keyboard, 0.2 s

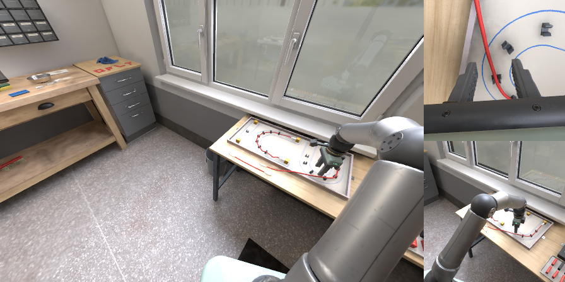R 517 586 445, 0 100 0, 28 0 96, 44. Base. Camera 657, 0 67 74, 100 0 0

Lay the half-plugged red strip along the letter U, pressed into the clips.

> a14 f3 q2 x29
